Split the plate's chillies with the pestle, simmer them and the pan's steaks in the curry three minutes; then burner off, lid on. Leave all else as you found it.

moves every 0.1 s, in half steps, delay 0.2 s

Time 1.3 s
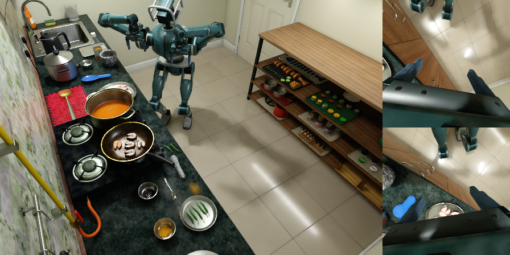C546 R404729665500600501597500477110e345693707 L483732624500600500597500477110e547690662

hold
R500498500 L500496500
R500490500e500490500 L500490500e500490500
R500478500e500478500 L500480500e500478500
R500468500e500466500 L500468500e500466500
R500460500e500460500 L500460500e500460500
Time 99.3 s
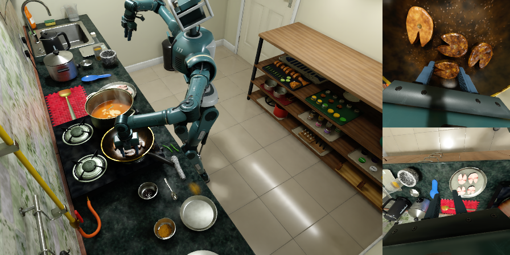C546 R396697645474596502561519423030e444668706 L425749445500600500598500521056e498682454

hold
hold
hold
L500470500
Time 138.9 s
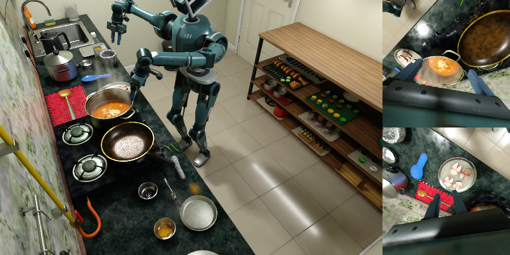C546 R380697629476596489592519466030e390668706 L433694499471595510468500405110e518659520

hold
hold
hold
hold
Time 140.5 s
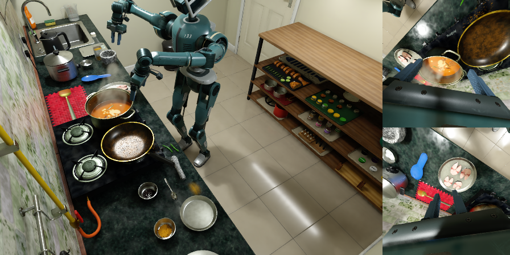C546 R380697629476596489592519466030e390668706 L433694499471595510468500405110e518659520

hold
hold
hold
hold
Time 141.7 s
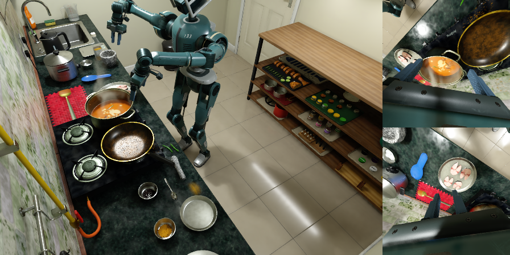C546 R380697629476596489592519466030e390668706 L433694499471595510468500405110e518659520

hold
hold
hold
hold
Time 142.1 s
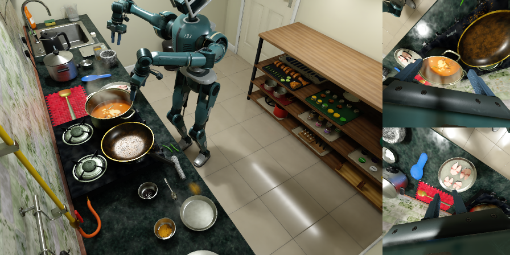C546 R380697629476596489592519466030e390668706 L433694499471595510468500405110e518659520

hold
hold
hold
hold
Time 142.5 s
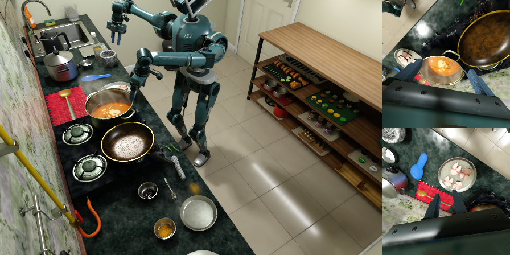C546 R380697629476596489592519466030e390668706 L433694499471595510468500405110e518659520

hold
hold
hold
hold
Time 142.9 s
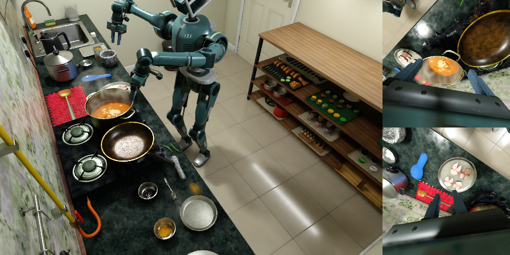C546 R380697629476596489592519466030e390668706 L433694499471595510468500405110e518659520

hold
hold
hold
hold
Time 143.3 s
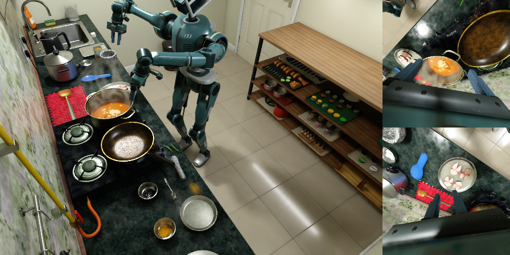C546 R380697629476596489592519466030e390668706 L433694499471595510468500405110e518659520

hold
hold
hold
hold
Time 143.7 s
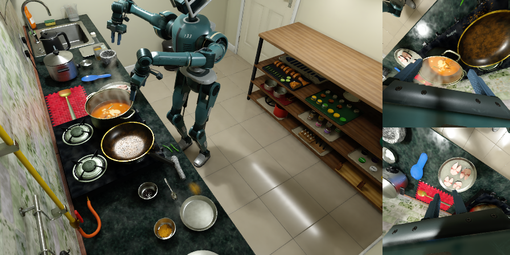C546 R380697629476596489592519466030e390668706 L433694499471595510468500405110e518659520

hold
hold
hold
hold
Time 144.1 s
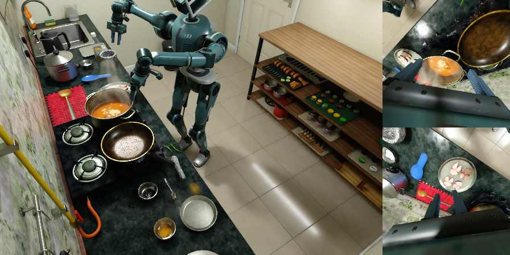C546 R380697629476596489592519466030e390668706 L433694499471595510468500405110e518659520

hold
hold
hold
hold
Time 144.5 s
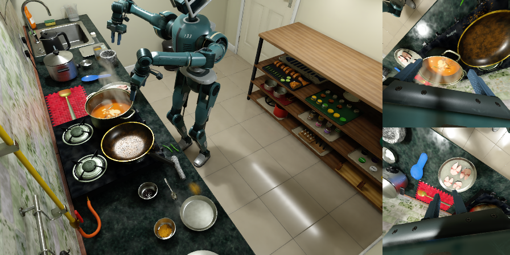C546 R380697629476596489592519466030e390668706 L433694499471595510468500405110e518659520

hold
hold
hold
hold
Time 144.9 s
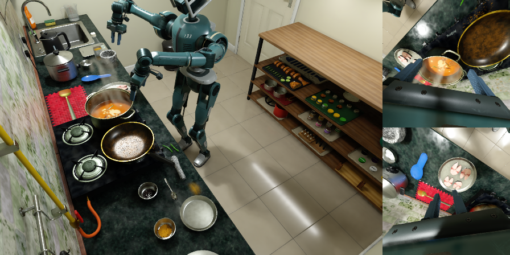C546 R380697629476596489592519466030e390668706 L433694499471595510468500405110e518659520

hold
hold
hold
hold
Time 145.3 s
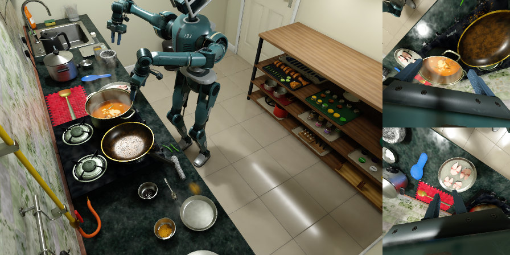C546 R380697629476596489592519466030e390668706 L433694499471595510468500405110e518659520

hold
hold
hold
hold
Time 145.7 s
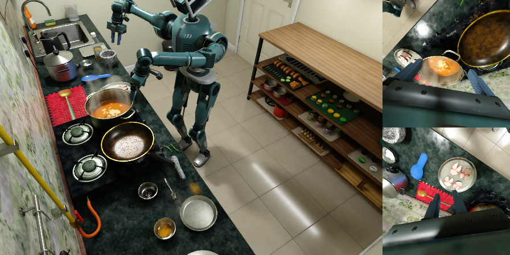C546 R380697629476596489592519466030e390668706 L433694499471595510468500405110e518659520

hold
hold
hold
hold
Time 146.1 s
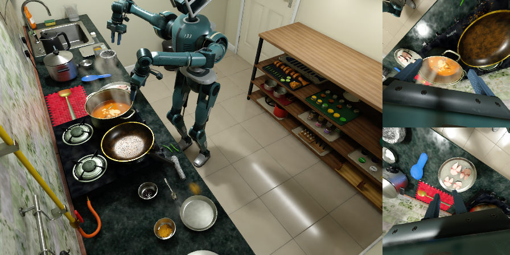C546 R380697629476596489592519466030e390668706 L433694499471595510468500405110e518659520

hold
hold
hold
hold
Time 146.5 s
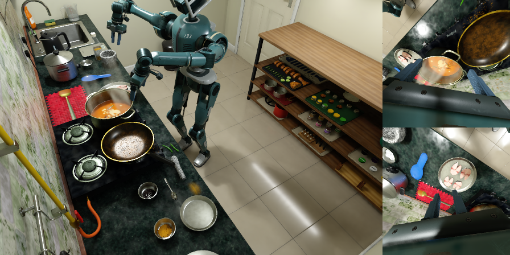C546 R380697629476596489592519466030e390668706 L433694499471595510468500405110e518659520

hold
hold
hold
hold
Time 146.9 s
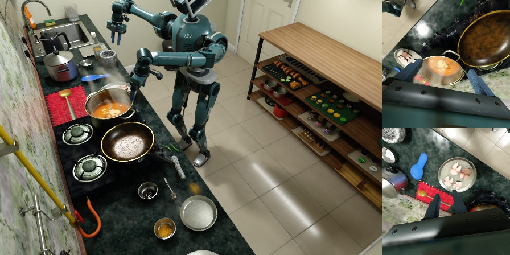C546 R380697629476596489592519466030e390668706 L433694499471595510468500405110e518659520

hold
hold
hold
hold
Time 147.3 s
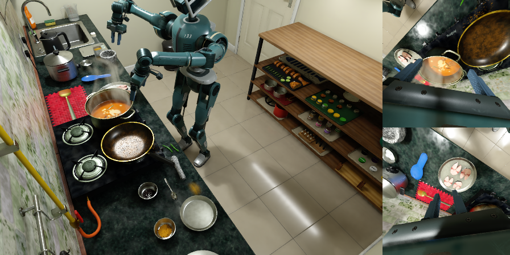C546 R380697629476596489592519466030e390668706 L433694499471595510468500405110e518659520

hold
hold
hold
hold
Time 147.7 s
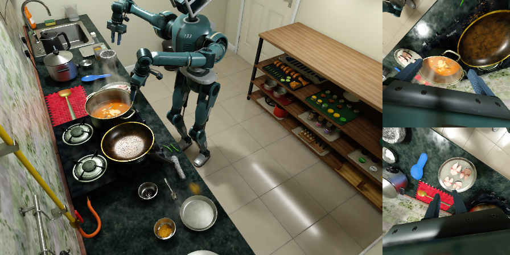C546 R380697629476596489592519466030e390668706 L433694499471595510468500405110e518659520

hold
hold
hold
hold
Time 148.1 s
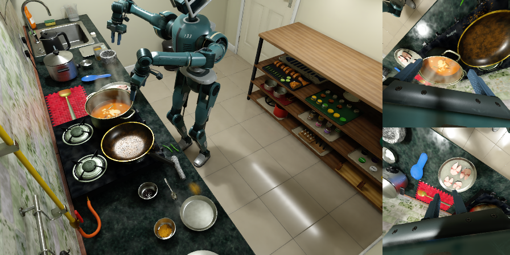C546 R380697629476596489592519466030e390668706 L433694499471595510468500405110e518659520

hold
hold
hold
hold
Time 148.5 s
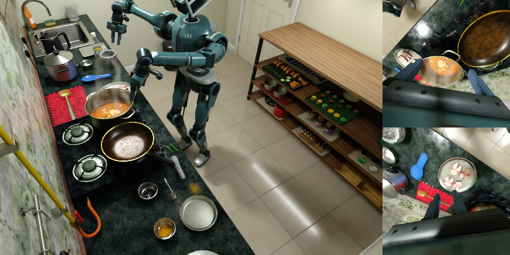C546 R380697629476596489592519466030e390668706 L433694499471595510468500405110e518659520

hold
hold
hold
hold
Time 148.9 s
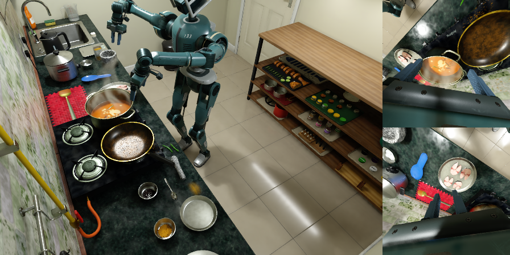C546 R380697629476596489592519466030e390668706 L433694499471595510468500405110e518659520

hold
hold
hold
hold
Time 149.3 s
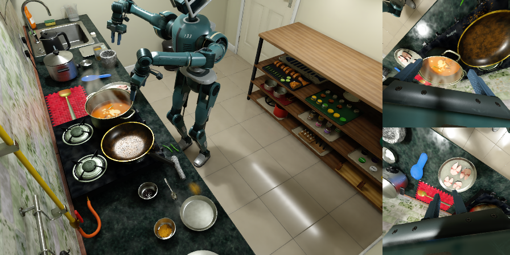C546 R380697629476596489592519466030e390668706 L433694499471595510468500405110e518659520

hold
hold
hold
hold
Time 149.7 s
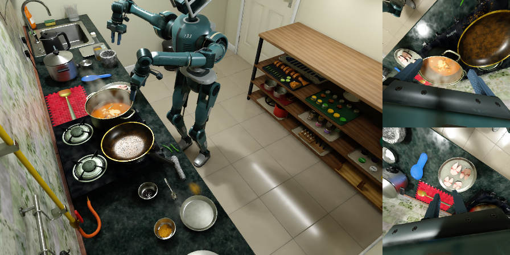C546 R380697629476596489592519466030e390668706 L433694499471595510468500405110e518659520

hold
hold
hold
hold
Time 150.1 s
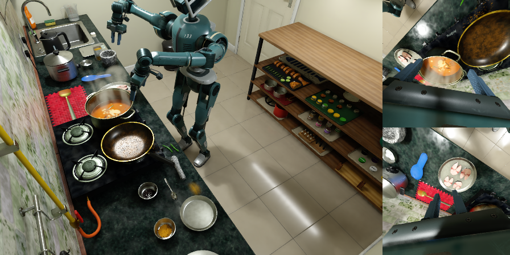C546 R380697629476596489592519466030e390668706 L433694499471595510468500405110e518659520

hold
hold
hold
hold
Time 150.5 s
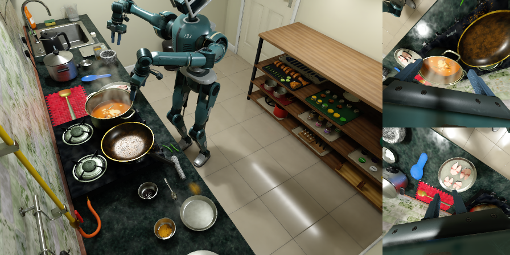C546 R380697629476596489592519466030e390668706 L433694499471595510468500405110e518659520

hold
hold
hold
hold
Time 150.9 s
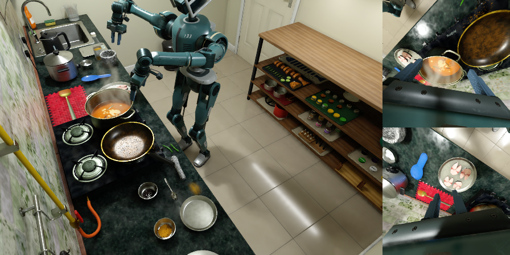C546 R380697629476596489592519466030e390668706 L433694499471595510468500405110e518659520

hold
hold
hold
hold
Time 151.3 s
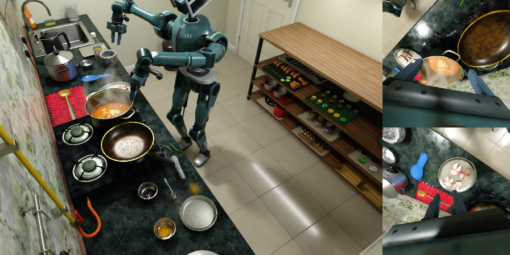C546 R380697629476596489592519466030e390668706 L433694499471595510468500405110e518659520

hold
hold
hold
hold
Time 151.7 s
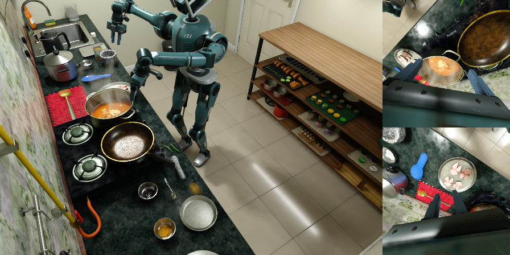C546 R380697629476596489592519466030e390668706 L433694499471595510468500405110e518659520

hold
hold
hold
hold
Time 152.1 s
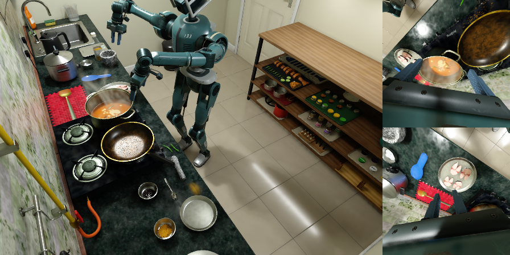C546 R380697629476596489592519466030e390668706 L433694499471595510468500405110e518659520

hold
hold
hold
hold
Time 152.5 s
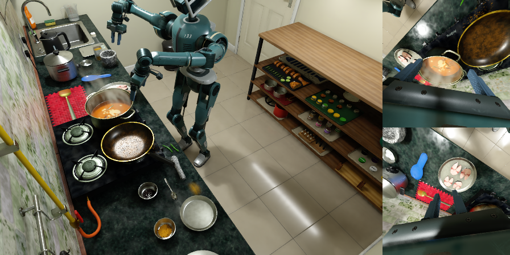C546 R380697629476596489592519466030e390668706 L433694499471595510468500405110e518659520

hold
hold
hold
hold
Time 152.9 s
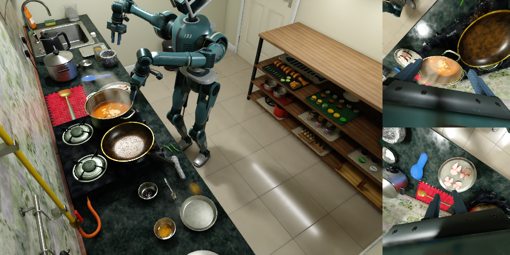C546 R380697629476596489592519466030e390668706 L433694499471595510468500405110e518659520

hold
hold
hold
hold
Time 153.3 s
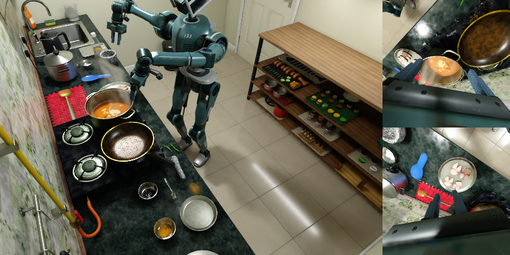C546 R380697629476596489592519466030e390668706 L433694499471595510468500405110e518659520

hold
hold
hold
hold
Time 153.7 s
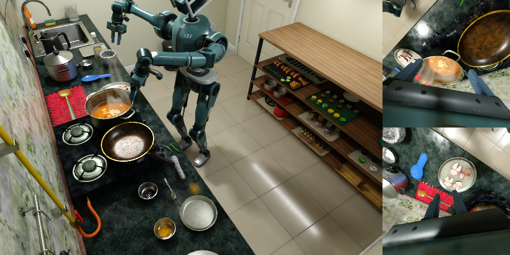C546 R380697629476596489592519466030e390668706 L433694499471595510468500405110e518659520

hold
hold
hold
hold
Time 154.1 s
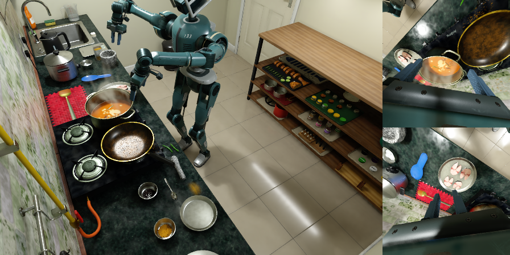C546 R380697629476596489592519466030e390668706 L433694499471595510468500405110e518659520

hold
hold
hold
hold
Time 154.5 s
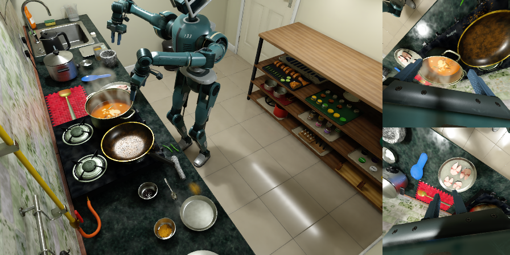C546 R380697629476596489592519466030e390668706 L433694499471595510468500405110e518659520

hold
hold
hold
hold
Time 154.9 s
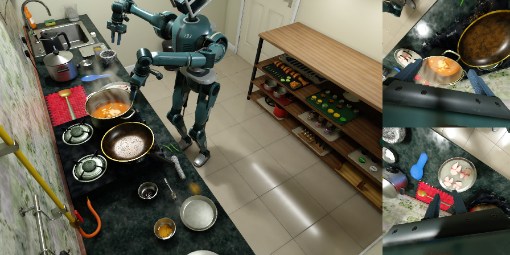C546 R380697629476596489592519466030e390668706 L433694499471595510468500405110e518659520

hold
hold
hold
hold
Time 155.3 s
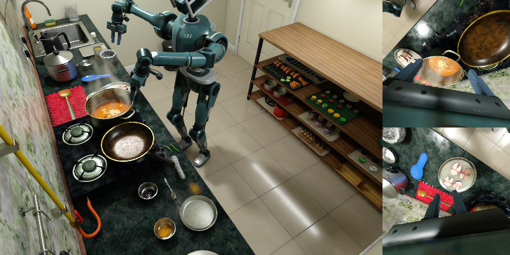C546 R380697629476596489592519466030e390668706 L433694499471595510468500405110e518659520

hold
hold
hold
hold
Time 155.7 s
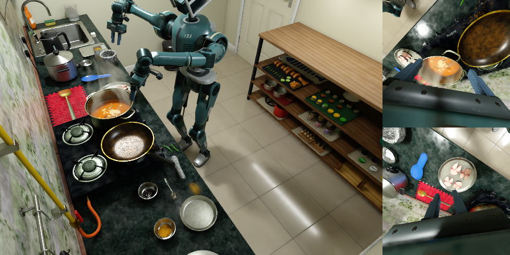C546 R380697629476596489592519466030e390668706 L433694499471595510468500405110e518659520

hold
hold
hold
hold
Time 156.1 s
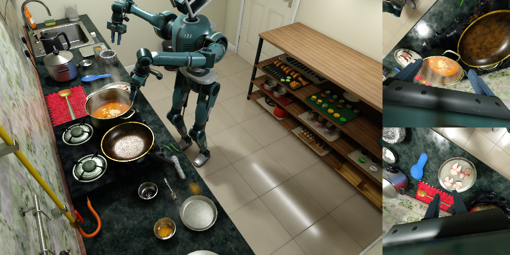C546 R380697629476596489592519466030e390668706 L433694499471595510468500405110e518659520

hold
hold
hold
hold
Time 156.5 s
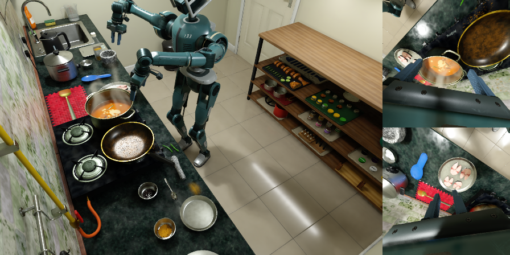C546 R380697629476596489592519466030e390668706 L433694499471595510468500405110e518659520

hold
hold
hold
hold
